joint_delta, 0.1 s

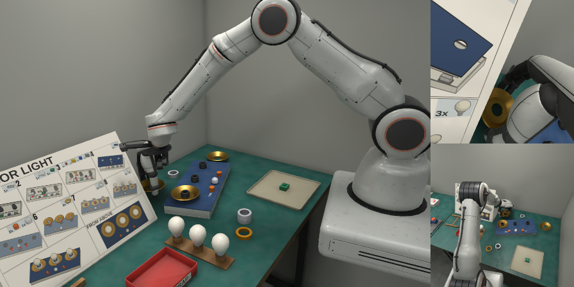R joints -5 46 91 -73 34 91, 768 -22 51, 2 -2 -100, 76 -65 2, 89, tips 21 11 177, 34 120 178, 9 122 178, -14 59 83, -30 58 75. Torso joints 576. Base. Camera 151 775 594, 39 -84 -37, -91 -41 -1

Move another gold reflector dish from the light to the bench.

R500507497494499509486t500505500i500497500m500497500r500500500l501500500 B500500500
